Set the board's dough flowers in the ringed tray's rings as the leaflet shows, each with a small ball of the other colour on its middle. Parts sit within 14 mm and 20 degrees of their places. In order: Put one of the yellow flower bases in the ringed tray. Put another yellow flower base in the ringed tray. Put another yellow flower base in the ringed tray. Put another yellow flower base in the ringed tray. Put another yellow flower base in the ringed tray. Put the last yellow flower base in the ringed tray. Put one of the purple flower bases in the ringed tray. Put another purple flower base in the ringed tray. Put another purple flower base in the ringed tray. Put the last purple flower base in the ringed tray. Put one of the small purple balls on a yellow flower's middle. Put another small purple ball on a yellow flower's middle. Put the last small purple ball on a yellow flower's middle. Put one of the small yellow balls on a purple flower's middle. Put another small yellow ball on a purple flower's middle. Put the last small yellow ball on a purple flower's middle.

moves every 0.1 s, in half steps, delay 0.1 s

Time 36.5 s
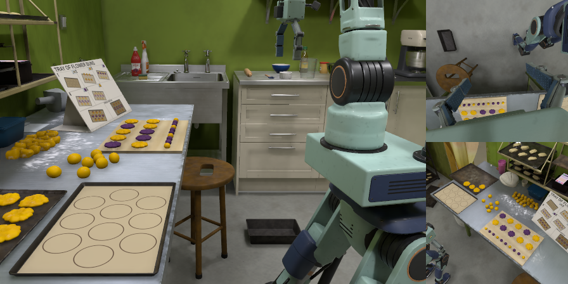C517 R564527572500600500520500402138e581443487

hold
B501499500
B502496499
B504492497
B506488496
B508485495
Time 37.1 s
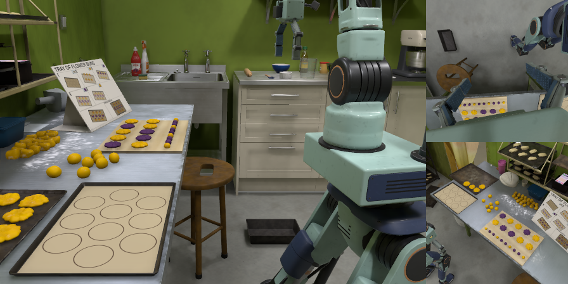C517 R563527573500600500520500402138e580443488

B510481494
B512478493
B513475492
B514472491
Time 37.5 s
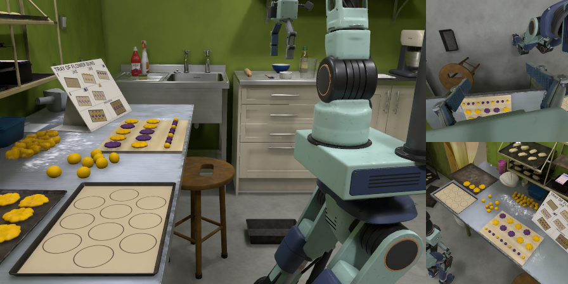C517 R559527581500600500518500402138e575443495

B515469490
B517467490
B518465489
B519464488
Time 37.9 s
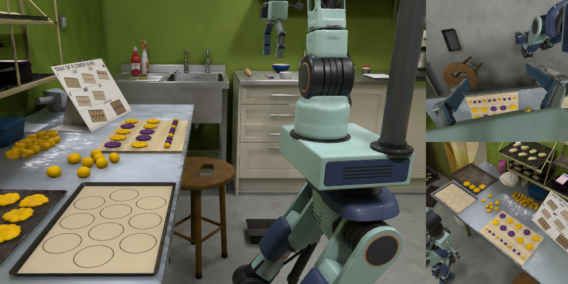C517 R553527593500600500515500401138e567443507

B519463488
B520462488
B520461488
B520461488
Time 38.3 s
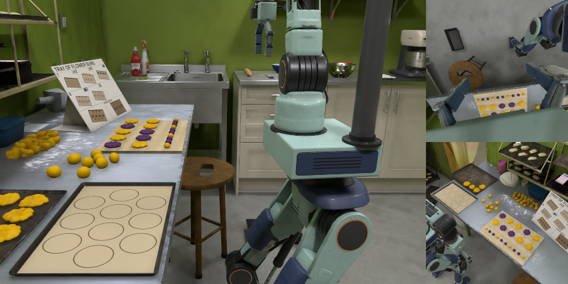C517 R547527609500600500512500401138e557443523

B519462488
B519463488
B518464488
B518466489
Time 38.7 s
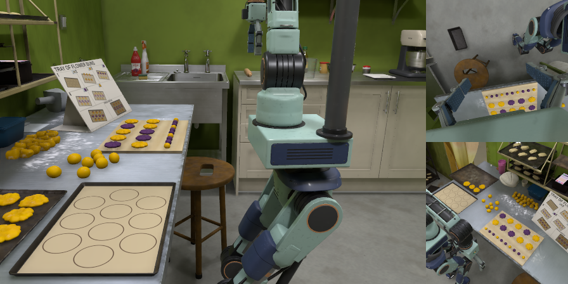C517 R540527625500600500508500400138e547443539

B517468490
B516470491
B514472491
B512476492
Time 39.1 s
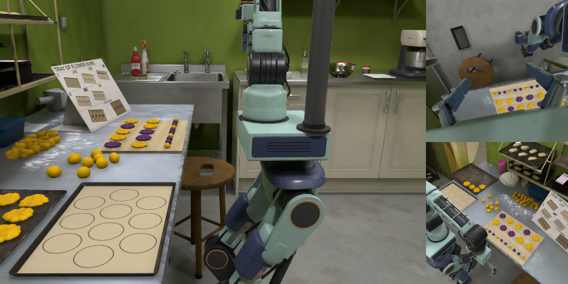C517 R535527639500600500505500400138e539443553

B511478493
B510481494
B508485495
B506489496
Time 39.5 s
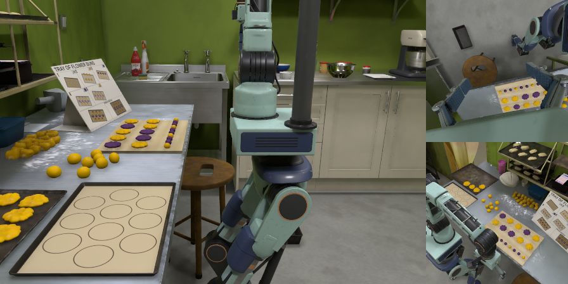C517 R532527649500600499503499400138e535443563

B504493498
B502496499
hold
hold
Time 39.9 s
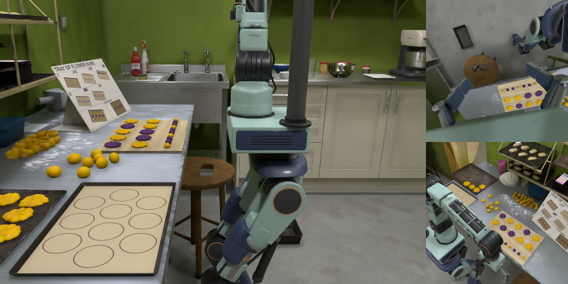C517 R531527653500600499502499400138e533443566

hold
hold
R497518497
R491540492
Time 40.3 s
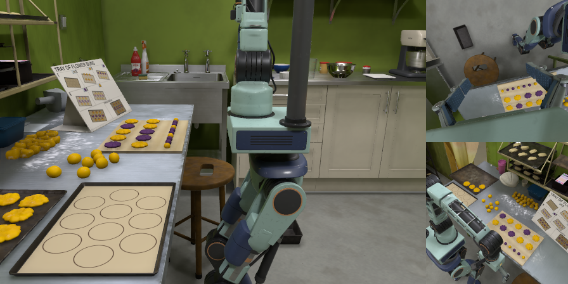C517 R531527653500600500502500400138e533443566

R479566484
R471584476500498500460
R463590466500496500460
R454586458500496500460
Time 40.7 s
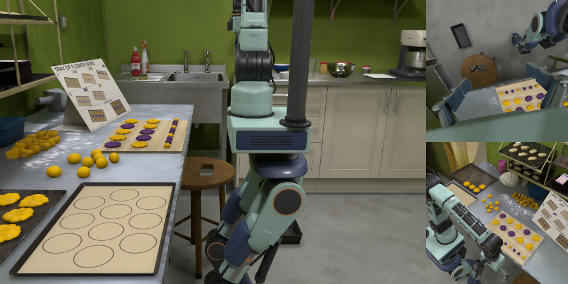C517 R527540650500600499502499400135e532443566

R445576453500498500460
R440572448501496501460
R435566444501496501500
R434556442500496500500
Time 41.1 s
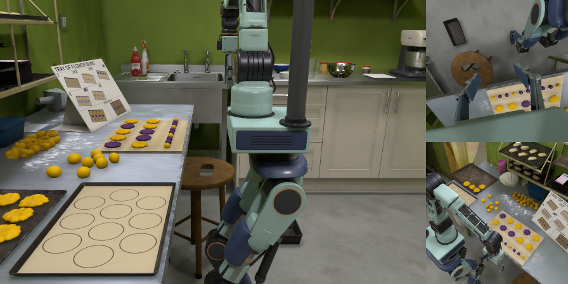C517 R516558639500600499505499400083e530443565

R431550439500496500500
R426544438500496500500
R425540434499496501500
R423536433499496501500
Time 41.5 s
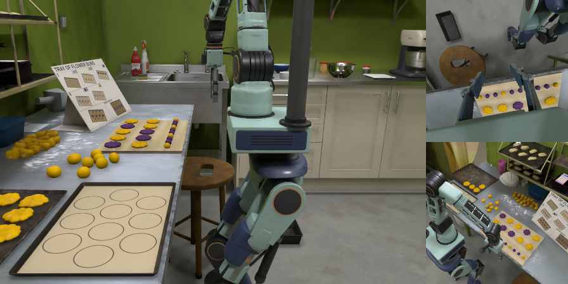C517 R501569626501600500508500400072e526443564

R425532434500494503500
R422528431
R420524433499496501500
R419524432499494501500
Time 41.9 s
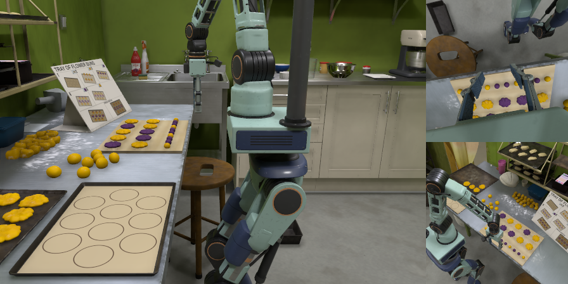C517 R484577611500600500511500401072e522443563

R422522431
R420518430499496501500
R420516430499494501500e465510512
R417516430499494501500e462512512
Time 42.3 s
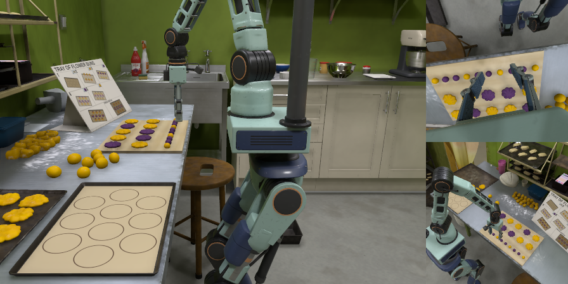C517 R467581596500600500515500401072e514445564

R420516430499496501500e455514508
R420516430499496501500e449516502
R422516431499494501500e446518502
R429518438e448520501
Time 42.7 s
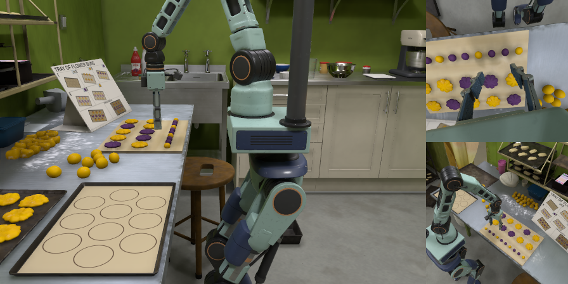C517 R449585581501600500518500402072e504448566

R445518453500496503500e457518499
R463514469
R484506485
R496502496
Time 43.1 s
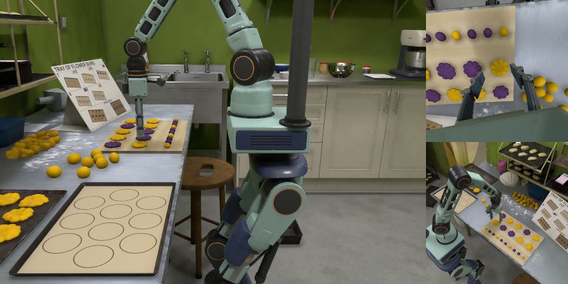C517 R437589570500600500521500402072e494452565

hold
R501500501500500500500
R500500500
R500504497
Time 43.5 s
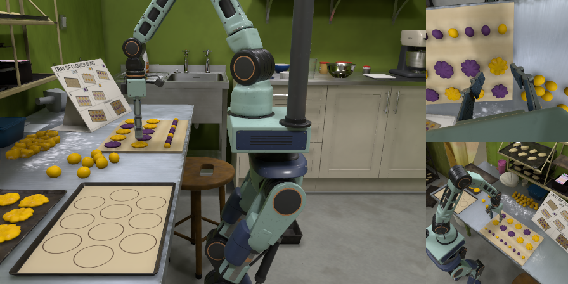C517 R437589569500600500521500402072e494452565

R498508493
R498510493
R499510499
R500510500
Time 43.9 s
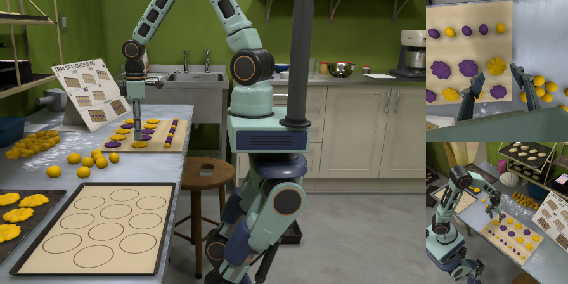C517 R436590568500600500521500402072e493452565

R500510500
R500512500
R500512500
R500510500
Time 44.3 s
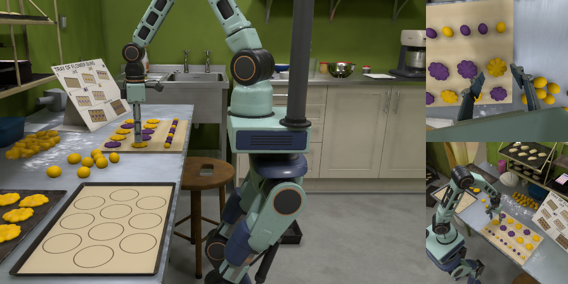C517 R436593568500600500521500402072e491453566

R500510500
R500512500
R500512500
R500512500
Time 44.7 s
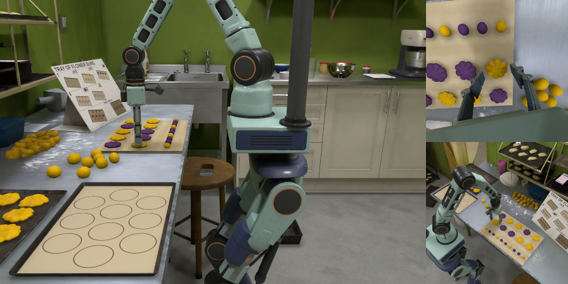C517 R436595568500600500522500402072e489455566

R500512500
R500510500
R500508500
R500508500
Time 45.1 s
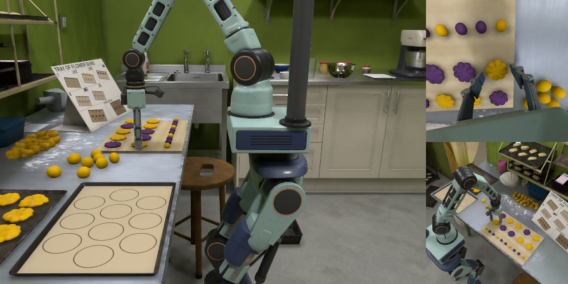C517 R436598568500600500521500402072e488456567

R500506500
R500506500
R500506500
R500508500
